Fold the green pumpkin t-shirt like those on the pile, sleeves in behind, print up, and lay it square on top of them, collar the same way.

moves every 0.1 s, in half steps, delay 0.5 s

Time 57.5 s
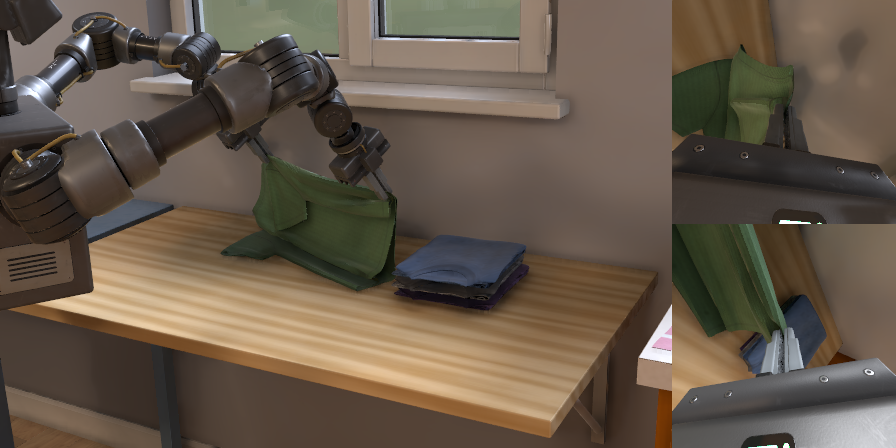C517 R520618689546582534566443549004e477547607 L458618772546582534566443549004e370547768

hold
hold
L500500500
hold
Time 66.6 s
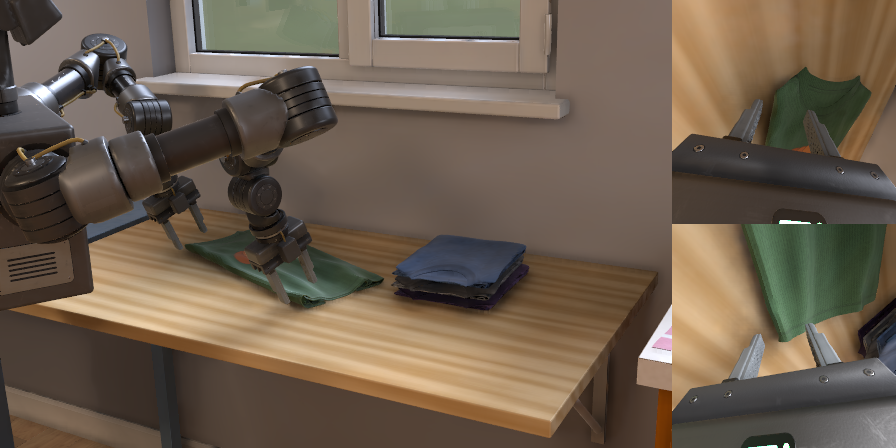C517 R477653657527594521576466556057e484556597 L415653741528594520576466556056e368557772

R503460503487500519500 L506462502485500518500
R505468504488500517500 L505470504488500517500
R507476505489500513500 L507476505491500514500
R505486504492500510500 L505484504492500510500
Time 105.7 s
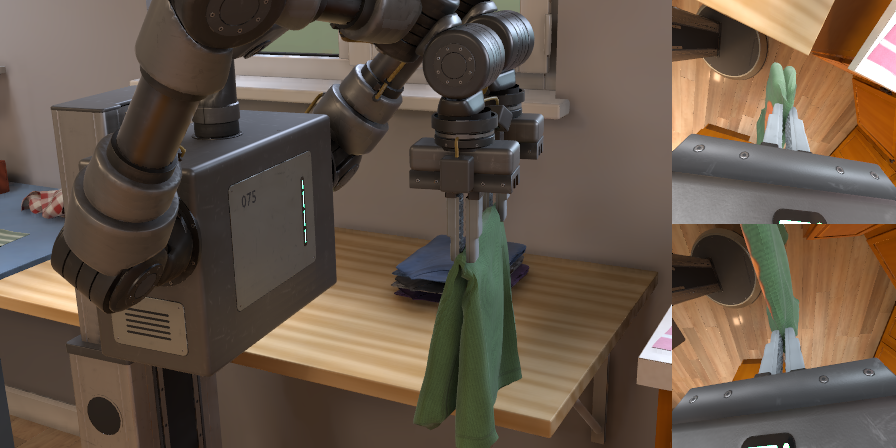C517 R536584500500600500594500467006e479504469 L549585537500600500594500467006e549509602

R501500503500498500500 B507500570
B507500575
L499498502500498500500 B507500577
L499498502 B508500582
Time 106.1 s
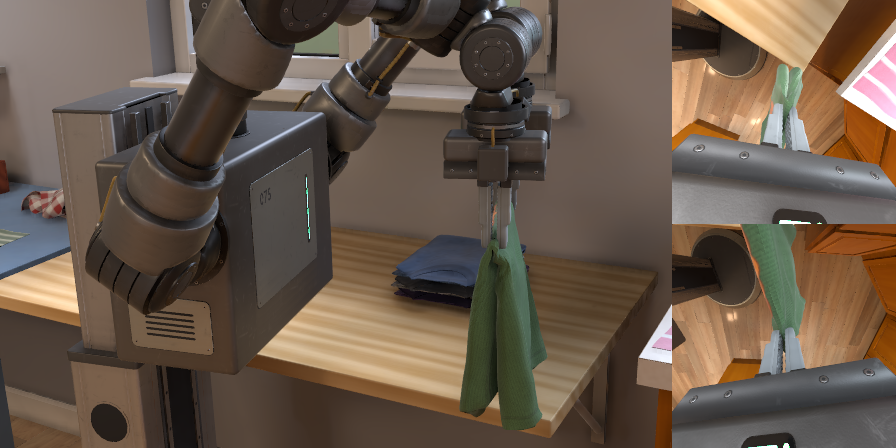C517 R546584512500600500598500480006e496504474 L554585551500600500598500480006e545509616

B508500584
L499500502 B508500586
B508500588
B508500588
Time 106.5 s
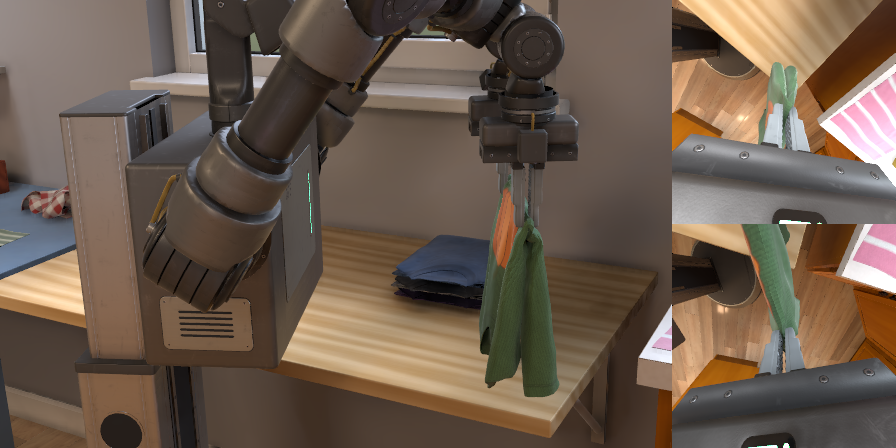C517 R559584533500600500600500502006e518504486 L558585572500600500600500501006e536509635

B508500586
B509500587
B508500585
B508500582
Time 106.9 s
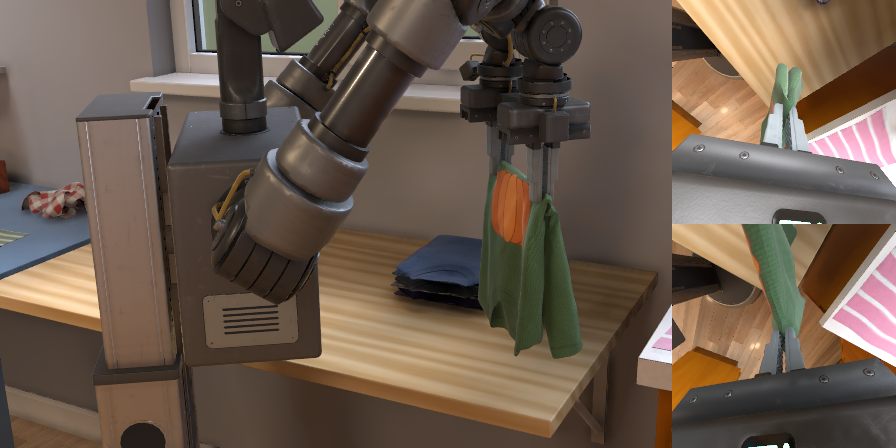C517 R568584560500600500597500526006e540504505 L558585598499600500597500526006e520509654

B508500580
B507500576
B506500571
B506500564
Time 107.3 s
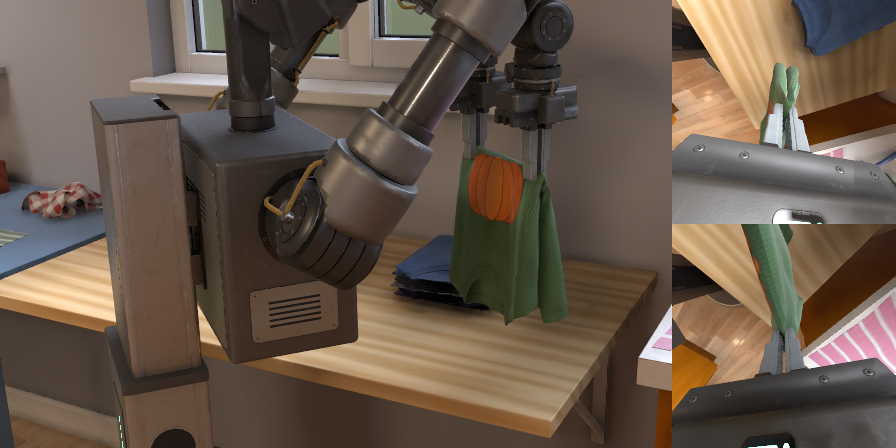C517 R570584589500600500587500549006e556504529 L550585624500600500587500549006e501509668

B506500559
L501500498 B506500552
B505500546
B504500540
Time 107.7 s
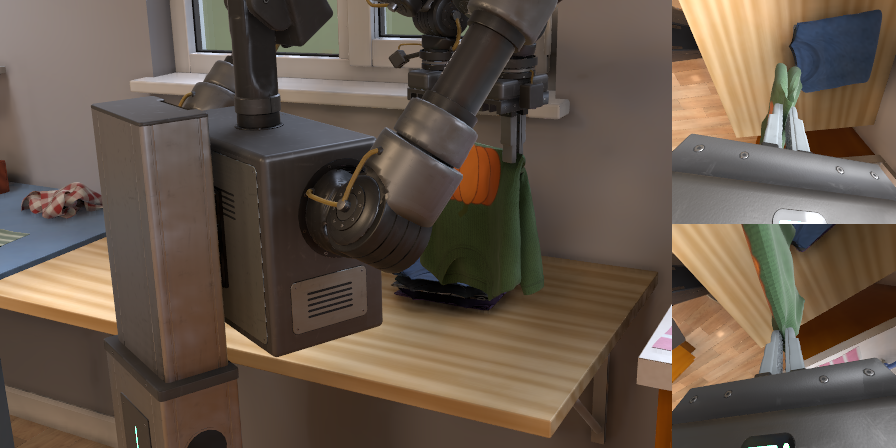C517 R565584615500600500574500567006e565504552 L539585644499600500574501567006e481509677

R501500498 L501498498 B503500532
L501498498 B503500523
B502500516
R503500497 L503500499 B501500508
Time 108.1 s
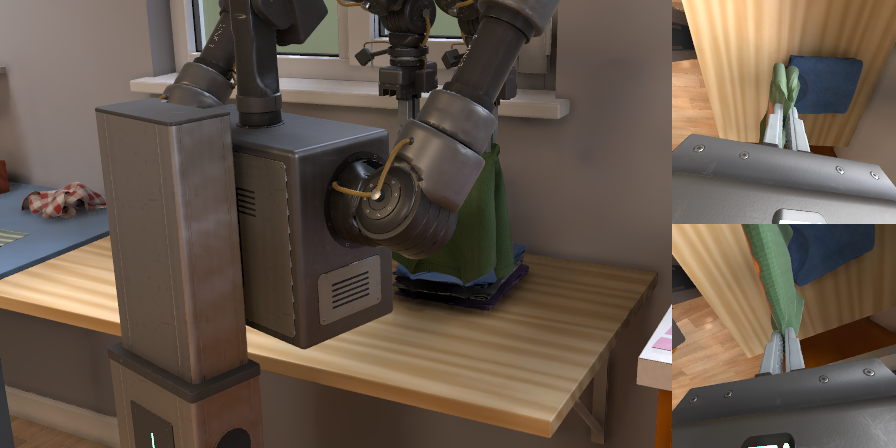C517 R558584633500600500562500579006e569504570 L527585658500600500562500579006e466509680

hold
hold
hold
hold
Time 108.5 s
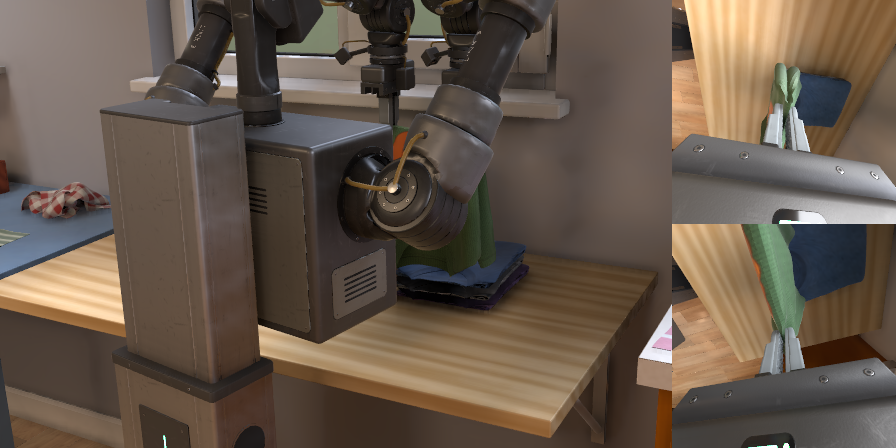C517 R553584643500600500554500584006e569504579 L520585664500600500554500584006e458509680

L500500500
hold
hold
hold
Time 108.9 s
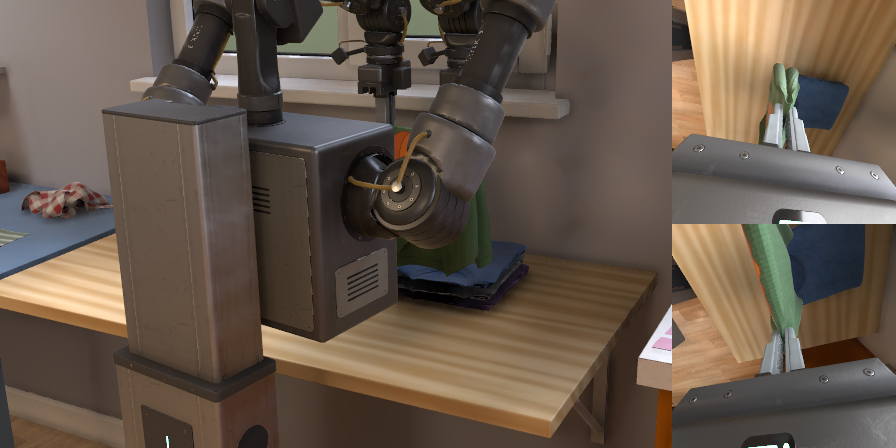C517 R553584643500600500554500584006e570504580 L520585664500600500554500584006e458509680

hold
hold
hold
hold
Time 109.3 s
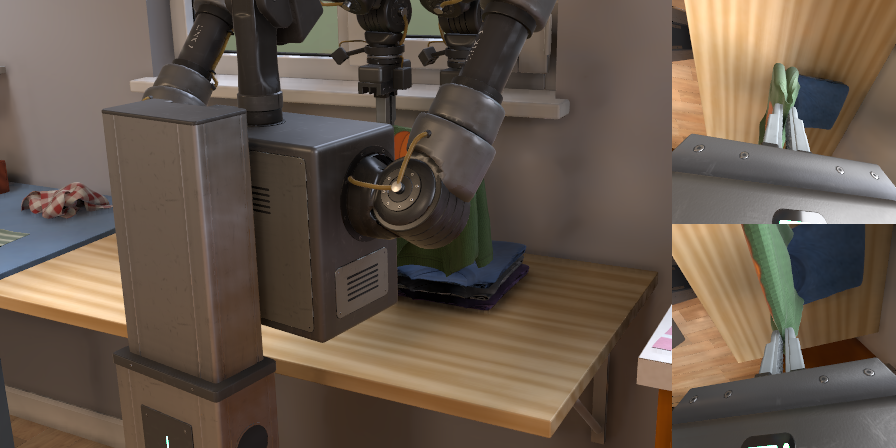C517 R553584643500600500554500584006e570504579 L520585664500600500554500584006e458509680

hold
hold
hold
hold
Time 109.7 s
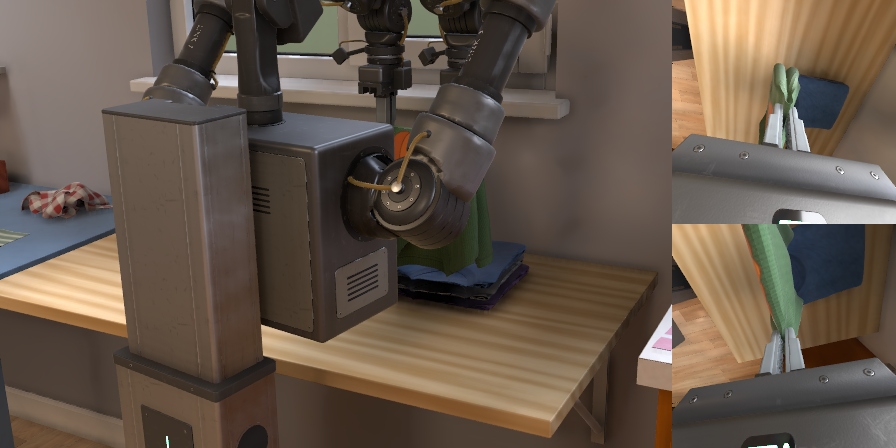C517 R553584643500600500554500584006e570504579 L520585664500600500554500584006e458509680

R501500498 L501500498
R499502496 L499502496e496494492
R501504492 L499504491e496490488
R500506489500498500500 L500506487500498500500e498490489
R500508487 L500506483
R501512485500496500500 L500510483500496500500
R504514484 L500512483
R504514484 L500514481500496500500
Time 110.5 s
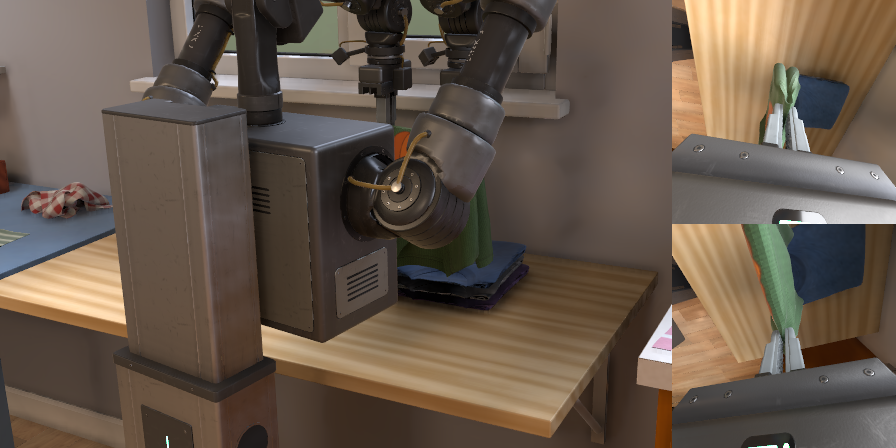C517 R553585642500600500554500584006e570504579 L520585664499600500554500584006e458509679

R501514485500498500500 L500516481
R498514487 L498516482
R498516487500498500500 L498516487500498500500
R500518489500498500500 L498518489
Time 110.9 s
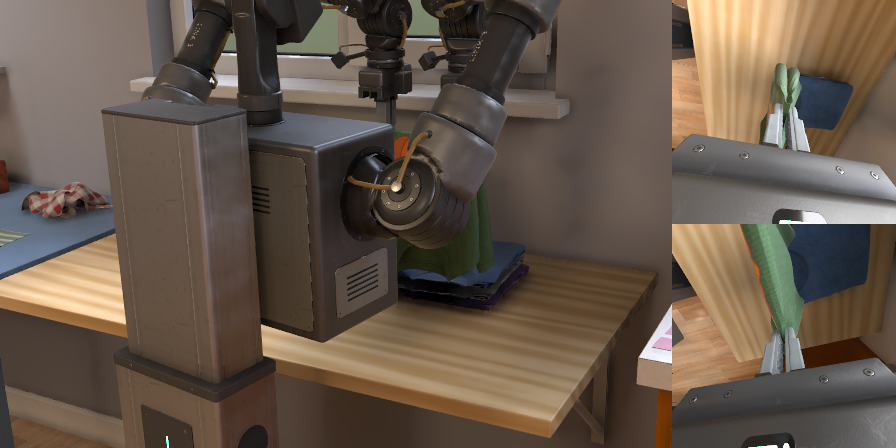C517 R553587639500600500553500585006e572505577 L520587660499600500553500585006e459508679

R499518491 L499518491
R500518494 L498518493
R500516494 L498516495
R499516496 L498516495
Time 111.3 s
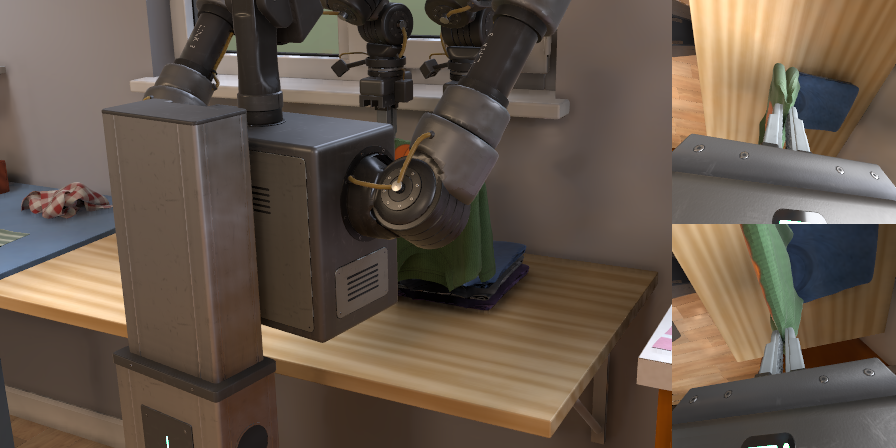C517 R553590637500600500552500585006e575506576 L520590657499600500552500585006e460510679

R497514497500498500500 L499514496
R499512497 L501512498
R500508500 L501508498
R500506500 L498506499500498500500
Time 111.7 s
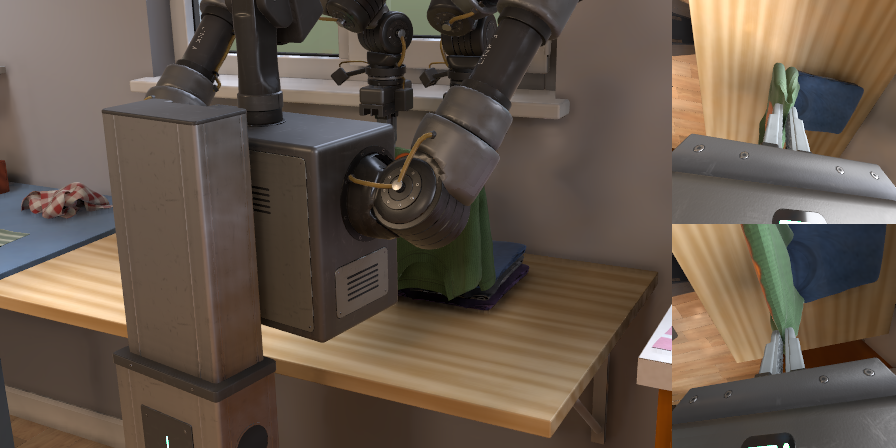C517 R553593635500600500551500586006e577507576 L520593655499600500552500586006e462512681

R500506500 L500506500
R501506503 L501506503
R502508505 L502508505
R504508508 L504508508
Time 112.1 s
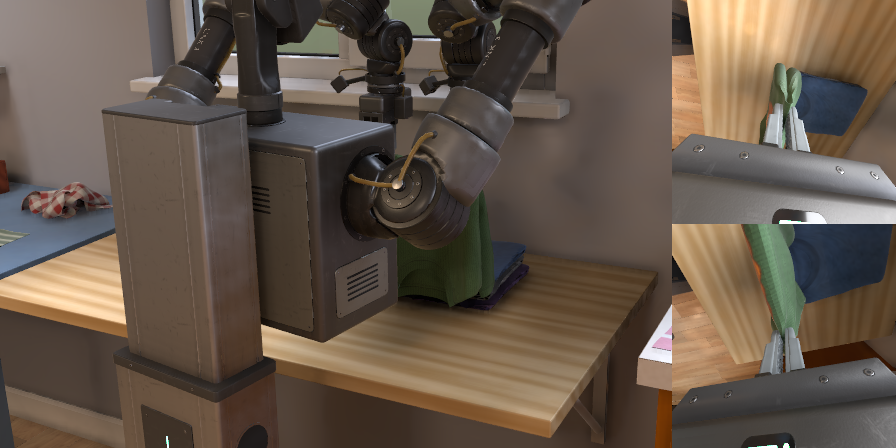C517 R553596635500600500551500586006e578508577 L520596655499600500551500586006e463513682

R506508508 L505508510
R507508511 L507508511
R507508511 L506508513
R508508513 L508506513
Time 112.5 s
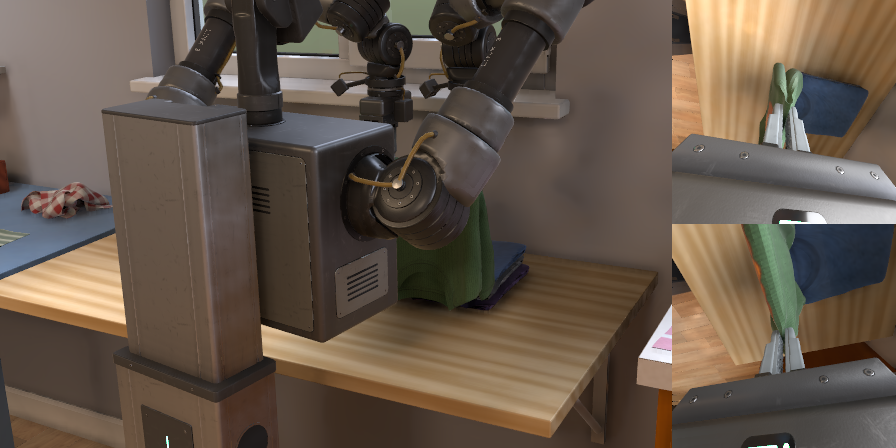C517 R553597635500600500551500586006e578509578 L520597655499600500551500586006e463514682

R510506519 L508506518
R512506521 L512506519
R512506521 L511506523
R513506522 L513506524
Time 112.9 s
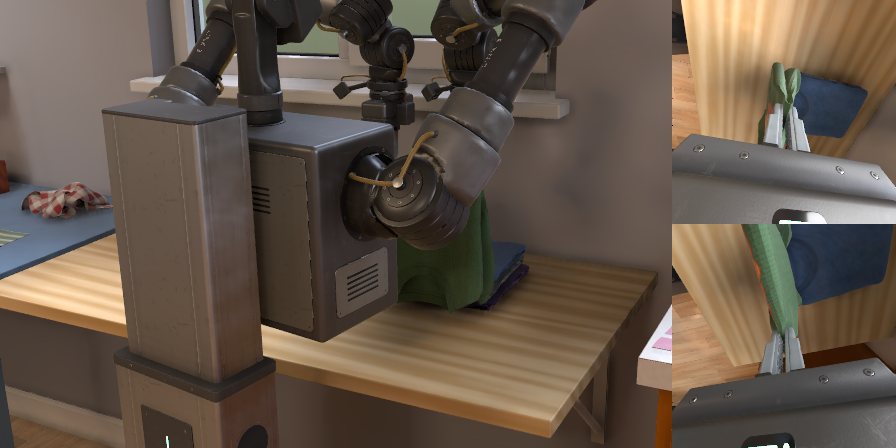C517 R554599637500600500551500586006e579510580 L521599657499600500551500586006e464515683

R513506522 L513506524e504502499
R513508524 L515508524e505502498
R513510524 L513510524
R515510524 L513510524
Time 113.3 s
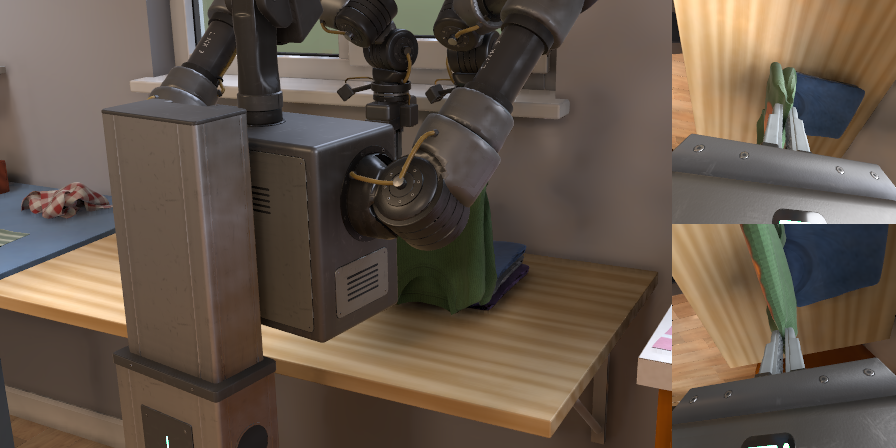C517 R557600641500600500551500586006e579512583 L523600660499600500551501586006e465516684

R515510524 L515512524
R515512524 L515512524
R515514524 L515514524
R514516526 L515514524
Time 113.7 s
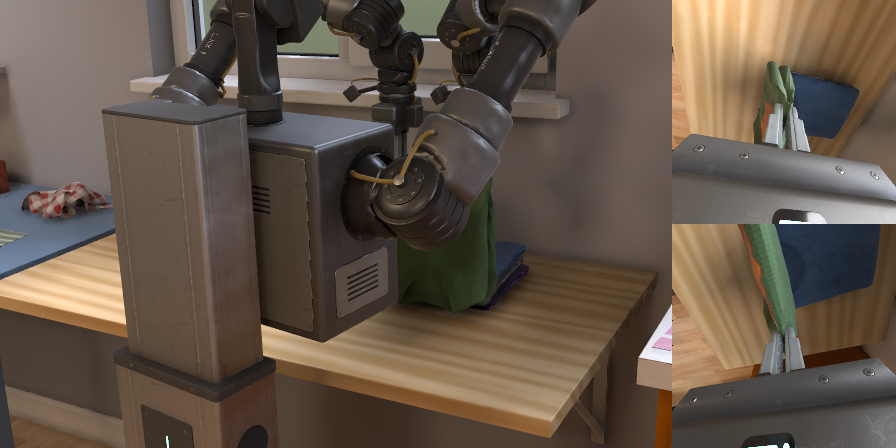C517 R559602645500600500551500586006e578513586 L526602665499600500551501586006e467517684

R512516526 L514516526
R513516524 L512516526e510520512
R513516524 L513516524
R513516524 L513516522
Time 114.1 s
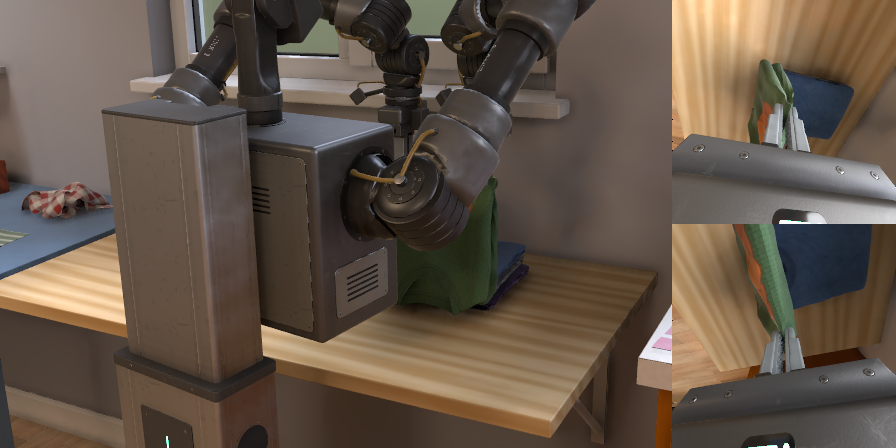C517 R562604650500600500551500586006e578516590 L528604670499600500551501586006e469519685

R513516522e494508517 L513516522
R514516520 L512516521
R512516521503500499500 L512516521
R510516520 L512518521503500499500
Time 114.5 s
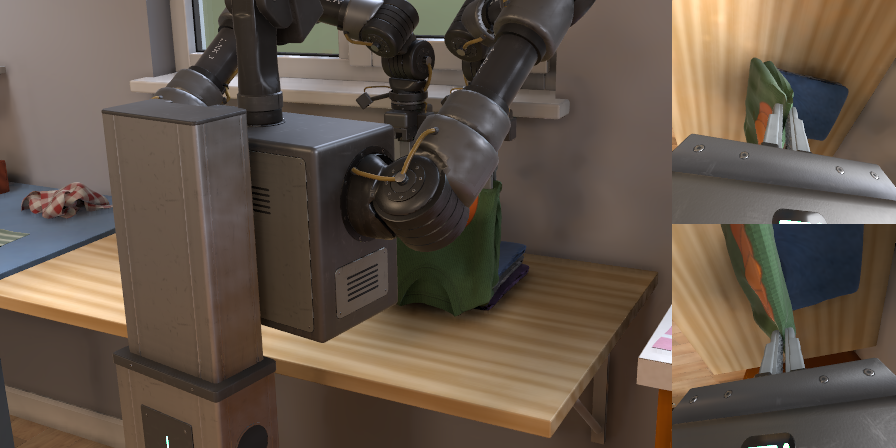C517 R565607655500600500551500586006e578519595 L531607675499600500551501586006e471523687

R510516520 L512518521
R510518519 L510518519
R511518517503500499500 L509516516501498498500
R511516517 L509516516
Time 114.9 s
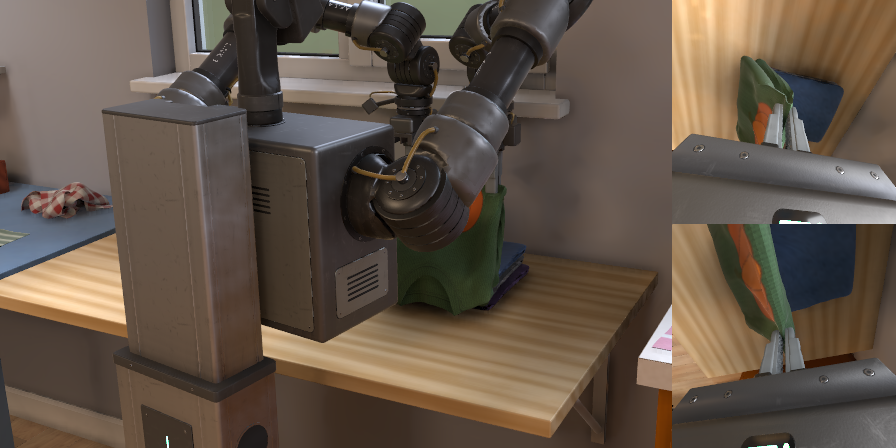C517 R568611659500600500551500586006e577521598 L534611679499600500551501586006e473525687

R509514516 L509516516503500499500
R507516515 L509516516503500499500
R508516513503498499500 L508514513
R509514512 L507512511
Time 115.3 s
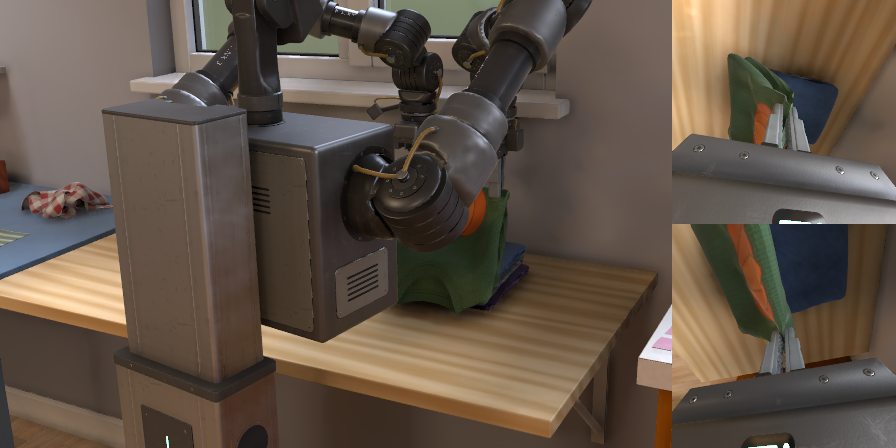C517 R570614663500600501551499586006e577524602 L536614683500600501551500586006e475528688

R507512511 L505512510503498499500
R505512510e505516510 L505512510
R504510508501500498500e507518509 L505510510
R504508508e511518506 L506510508
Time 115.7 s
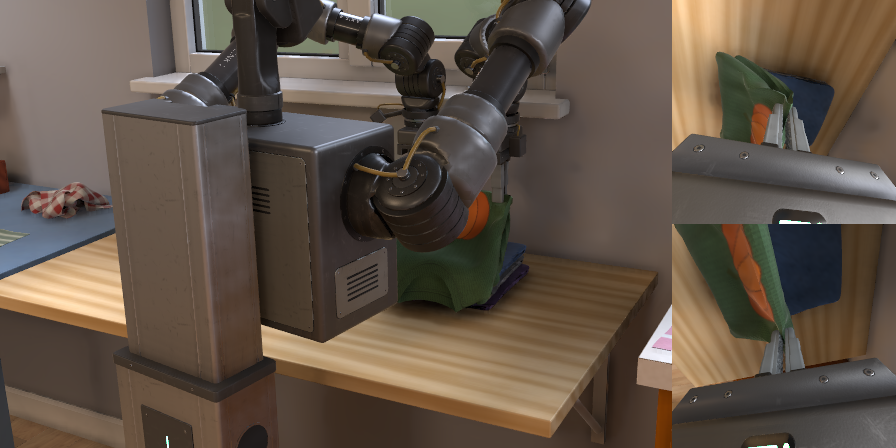C517 R571617666501600502551498586006e577526604 L538617686501600502551498586006e477530689

Re506510502
hold
hold
hold
